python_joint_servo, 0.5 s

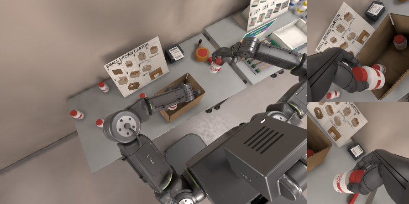R joints 100 90 -98 121 78 -61 24, 446 -364 315, -7 -1 -100, 98 18 -7, 31, tips 13 15 104, 17 56 105, 3 61 106, -11 57 102, -23 54 92. L joints 121 10 -115 116 85 -68 95, 412 -27 314, -19 15 -97, -97 14 21, 34, tips 13 -14 105, 18 -58 105, 4 -61 106, -10 -55 102, -23 -55 92. Torso joints 809. Base. Camera 214 165 1061, 31 -12 -95, -55 -83 -8
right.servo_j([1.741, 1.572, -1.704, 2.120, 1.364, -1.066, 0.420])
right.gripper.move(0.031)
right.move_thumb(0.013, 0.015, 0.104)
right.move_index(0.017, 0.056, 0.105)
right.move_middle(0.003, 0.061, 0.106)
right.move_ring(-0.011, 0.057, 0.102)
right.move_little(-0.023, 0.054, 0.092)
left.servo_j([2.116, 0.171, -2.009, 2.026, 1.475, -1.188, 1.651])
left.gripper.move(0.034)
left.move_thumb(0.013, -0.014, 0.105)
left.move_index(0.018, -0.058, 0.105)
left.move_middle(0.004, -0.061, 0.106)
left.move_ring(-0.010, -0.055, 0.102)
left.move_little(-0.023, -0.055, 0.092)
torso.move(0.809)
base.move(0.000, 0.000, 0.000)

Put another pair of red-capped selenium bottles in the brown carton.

right.servo_j([1.742, 1.571, -1.704, 2.120, 1.365, -1.067, 0.421])
right.gripper.move(0.016)
right.move_thumb(0.012, 0.036, 0.099)
right.move_index(0.017, 0.049, 0.103)
right.move_middle(0.004, 0.052, 0.103)
right.move_ring(-0.010, 0.051, 0.100)
left.servo_j([2.011, 0.139, -2.097, 2.042, 1.315, -1.140, 1.744])
left.gripper.move(0.019)
left.move_thumb(0.012, -0.040, 0.098)
left.move_index(0.017, -0.047, 0.102)
left.move_middle(0.004, -0.050, 0.102)
left.move_ring(-0.011, -0.051, 0.101)
